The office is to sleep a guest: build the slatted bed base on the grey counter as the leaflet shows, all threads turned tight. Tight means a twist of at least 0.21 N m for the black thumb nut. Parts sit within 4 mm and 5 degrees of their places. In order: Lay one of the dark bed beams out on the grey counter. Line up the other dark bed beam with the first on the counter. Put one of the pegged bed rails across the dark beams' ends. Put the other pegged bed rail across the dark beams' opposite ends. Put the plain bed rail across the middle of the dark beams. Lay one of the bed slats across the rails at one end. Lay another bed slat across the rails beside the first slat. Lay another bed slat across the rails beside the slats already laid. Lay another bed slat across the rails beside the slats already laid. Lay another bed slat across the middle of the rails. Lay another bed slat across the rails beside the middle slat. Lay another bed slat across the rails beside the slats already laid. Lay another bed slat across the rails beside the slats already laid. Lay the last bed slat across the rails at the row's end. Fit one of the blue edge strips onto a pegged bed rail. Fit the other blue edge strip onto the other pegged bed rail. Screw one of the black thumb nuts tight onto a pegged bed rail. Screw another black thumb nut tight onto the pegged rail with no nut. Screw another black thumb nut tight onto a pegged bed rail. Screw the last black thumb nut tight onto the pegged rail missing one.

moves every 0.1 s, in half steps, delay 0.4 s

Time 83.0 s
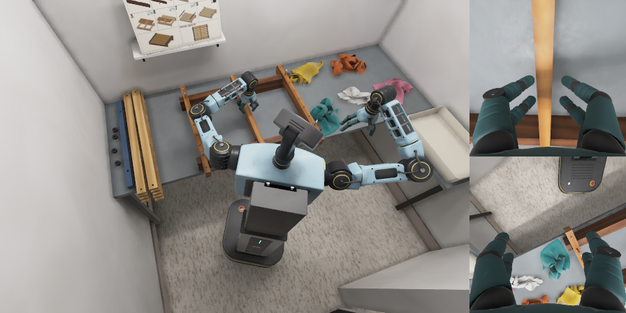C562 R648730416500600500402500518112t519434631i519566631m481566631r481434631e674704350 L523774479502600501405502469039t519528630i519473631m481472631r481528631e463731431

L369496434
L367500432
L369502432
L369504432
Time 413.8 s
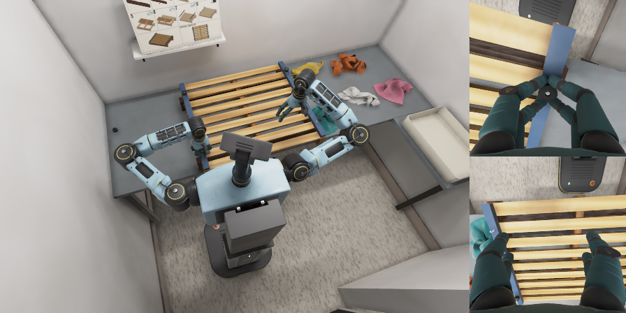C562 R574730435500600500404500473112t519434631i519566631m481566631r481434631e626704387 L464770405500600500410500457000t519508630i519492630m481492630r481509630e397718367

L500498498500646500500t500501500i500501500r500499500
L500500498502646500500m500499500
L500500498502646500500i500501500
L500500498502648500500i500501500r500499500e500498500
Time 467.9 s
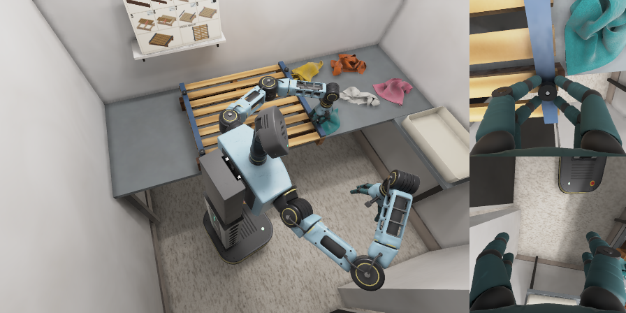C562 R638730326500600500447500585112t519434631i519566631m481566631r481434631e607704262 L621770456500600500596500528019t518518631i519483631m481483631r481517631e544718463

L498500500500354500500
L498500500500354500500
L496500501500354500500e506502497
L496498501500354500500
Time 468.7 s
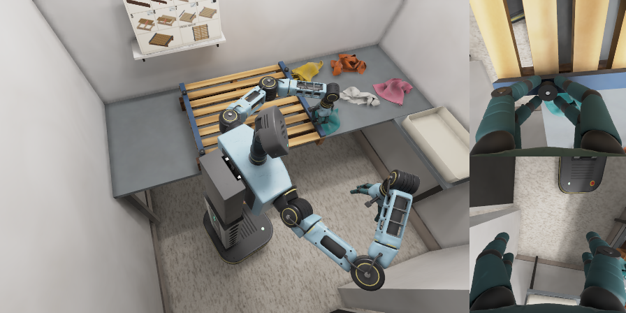C562 R638730326500600500447500585112t519434631i519566631m481566631r481434631e607704262 L621770456500600500469500595018t518517631i519483631m481483631r481517631e544718463

L498500500500354498500e502498500
L498498500500354498500
L496498501500354498500
L496498501500354500500
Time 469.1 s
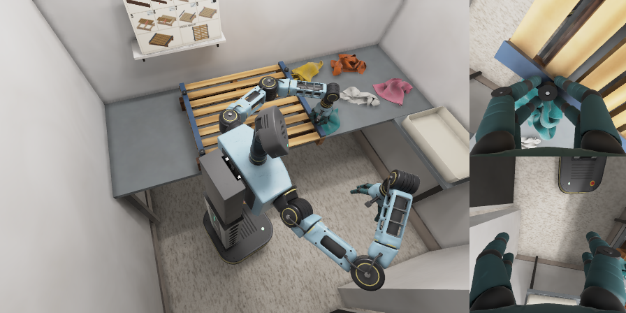C562 R638730326500600500447500585112t519434631i519566631m481566631r481434631e607704262 L620770457499600500409499542018t518517631i519483631m481483631r481517631e544718463

L496500501500354500500
L496500501500354500500e504502497
L496500501500354500500
L496498501500354498500
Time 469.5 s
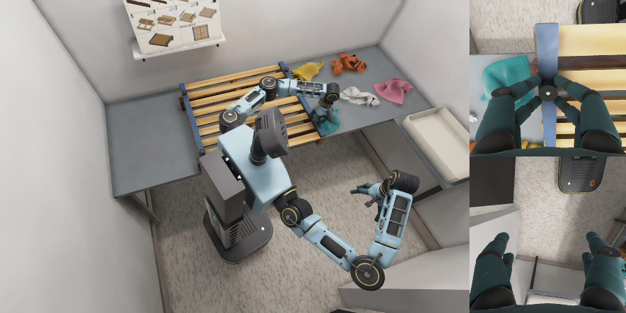C562 R638730326500600500447500585112t519434631i519566631m481566631r481434631e607705262 L621770456500600500407500463018t518517631i519483631m481483631r481517631e544718463

L498498500500352498500e500500500
L498498500500352500500
L498498500500354500500
L496498499500354500500t500495500i500504500m500505500r500496500
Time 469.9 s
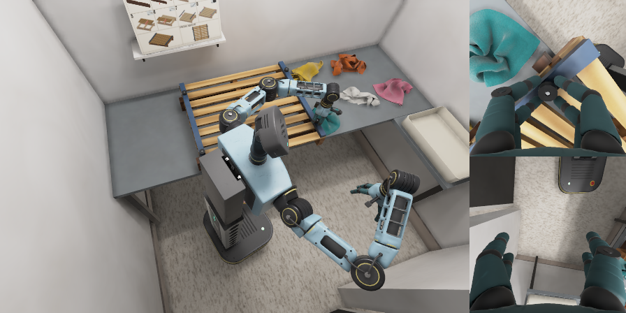C562 R638730326500600500447500585112t519434631i519566631m481566631r481434631e607704262 L621770456499600500454500411018t518517631i519483631m481483631r481517631e544719463

L496500499502354500500e500498500
L496500501500378500500t500495500i500504500r500496500
L496500501500422500500t500496500i500504500m500504500r500495500
Lt500499500i500504500
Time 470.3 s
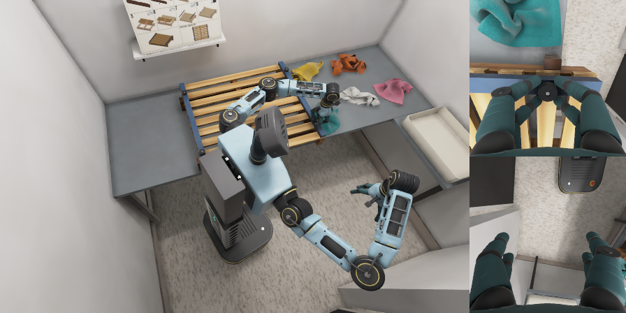C562 R638730326500600500447500585112t519434631i519566631m481566631r481434631e607704262 L621770456500600500543500410018t518517631i519483631m481483631r481517631e544719463

L496498501500488500500t500491496i500512495m500512495r500488495
Lt500485493i500521490m500522489r500480490
Lt500487494i500516492m500517491r500484492
L498498500500508500500t500493497i500510495m500511495r500490495
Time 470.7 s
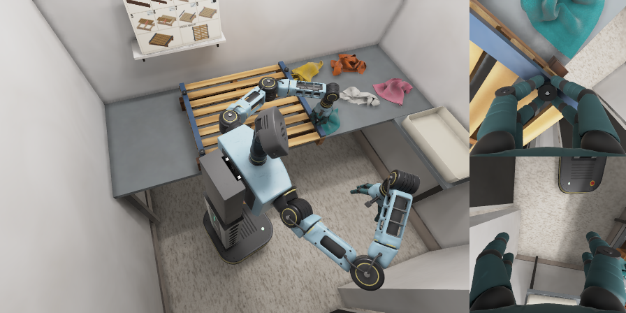C562 R638730326500600500447500585112t519434631i519566631m481566631r481434631e607705262 L621770456500600500588500452008t518511631i519488631m481488631r481512631e544719463

L498496500500546500500t500496499i500507497m500508497r500493497
L498498500500588500500t500497499i500505498m500506498r500494498
L498498500500624500500t499498499i500504498m500505498r500495498
L498498500500640500500t499498499i500504498r500495498e500494498
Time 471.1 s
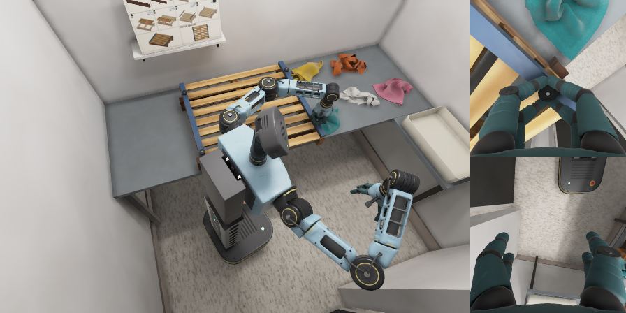C562 R638730326500600500447500585112t519434631i519566631m481566631r481434631e607705262 L620770456500600500589500454000t519505629i519494629m481494629r481506629e544719463

L498498500500644500500t499499500i500504499m500504499r500496499
L498498500500646498500i500504499
L496498501500646498500i500503499m500504499r500497499
L498498500500648500500t500499500i500502499m500503499r500497499
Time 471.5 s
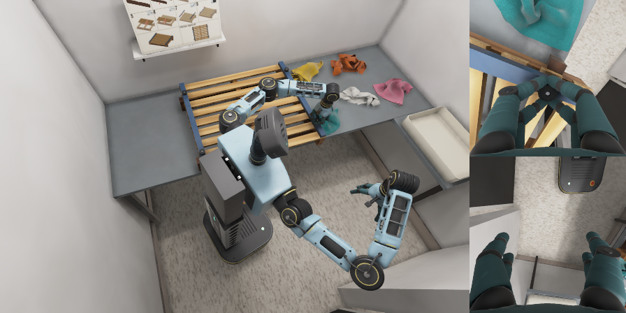C562 R638730326500600500447500585112t519434631i519566631m481566631r481434631e607705262 L620770456500600500558500419000t519506629i519492629m481494630r481507630e544719463

L498498500500646500500t499500500i500501500m500501499r500498499e504496497
L498498500500646500500t500501500r500499500
L496498501500646500500i500501500m500500499
L496500499500648500500i500499500r500499500
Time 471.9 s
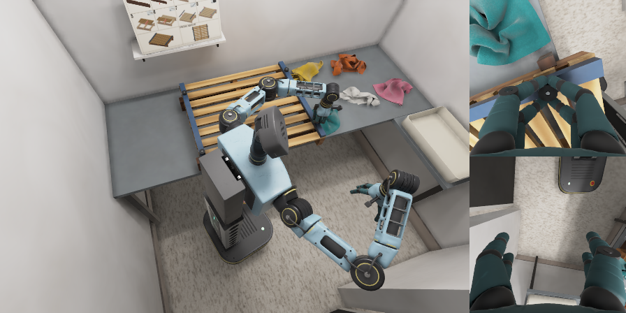C562 R638730326500600500447500585112t519434631i519566631m481566631r481434631e607705262 L620770456500600500481500402000t519507630i519492630m481493630r481508630e544719463

L496500499500648500500m500499500r500499500
L498498500500646500500t499501500r500500499e504496497
L498498500500646500500
L498498500500646500500i500501500m500501500r500499500
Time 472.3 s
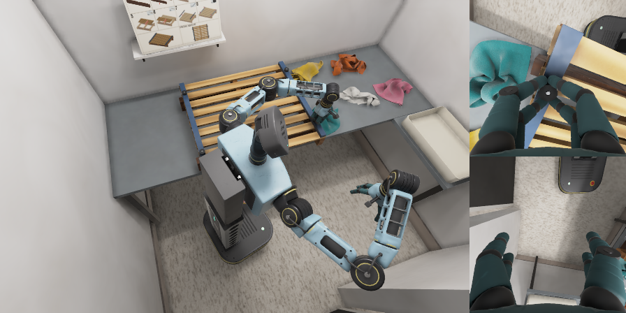C562 R638730326500600500447500585112t519434631i519566631m481566631r481434631e607705262 L621770457500600500415500447000t519508630i519492630m481493630r481509631e544719463

L496498501500646500500t500498500i500504499m500504499r500496499
L496498501500646500500t500497499i500506498m500506498r500494498e504494499
L496498501500646500500m500505498
L496498501500648500500t499499500i500503499m500503499r500496499
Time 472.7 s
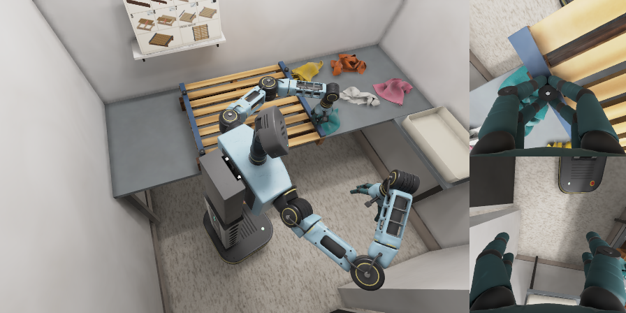C562 R638730326500600500447500585112t519434631i519566631m481566631r481434631e607705262 L621770456500600500401500515001t519508630i519491630m481492630r481509630e544718463

L496498501500648500500t499500500i500502499m500501499r500498499
L496498501500648500500i500501500
L498498500502646500500m500500499r500499500e504496497
L498498500502646500500t500501500i500499500m500500501
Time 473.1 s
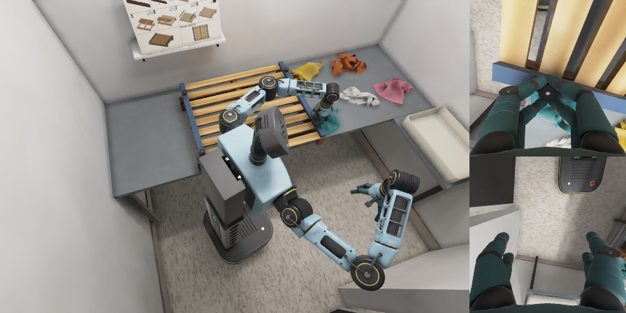C562 R638730326500600500447500585112t519434631i519566631m481566631r481434631e607705262 L621770456500600500443500583000t519507630i519492630m481494630r481508630e544718464

L498498500500646500500r500501500
L496498501500646500500
L496498501500646500500t500503501i500498500m500497500r500502500e502496500
L496498501500640500500t499507501i500495500m500493500r500505500
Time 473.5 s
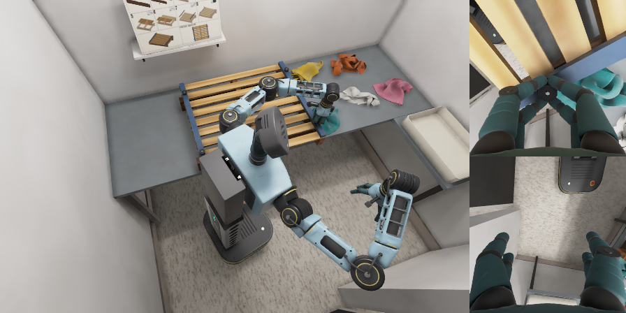C562 R638730326500600500447500585112t519434631i519566631m481566631r481434631e607705262 L621770456500600500532500595000t519507630i519491631m481492630r481508631e544718463

L496500501500602500500t499509501i500493501m500491501r500507501
L496500501500550500500i500493500m500491500r500507500
L496500501500476498500t500504500i500496500m500492500r500504500
L498500500500416498500m500497500
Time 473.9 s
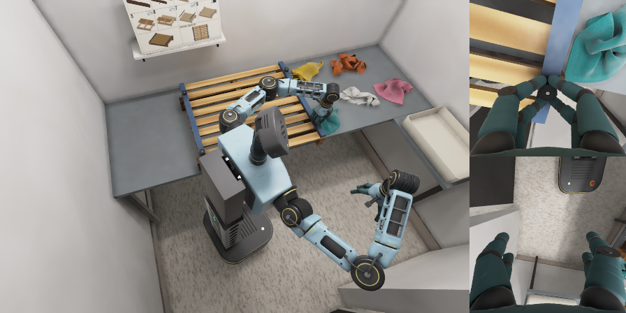C562 R638730326500600500447500585112t519434631i519566631m481566631r481434631e607705262 L621770456500600500591500542003t519509631i519490631m481492631r481510631e544718463

L498500500500378500500e502500498
L498500500500362500500m500501500
L496498501500356500500
L496498501500354500500
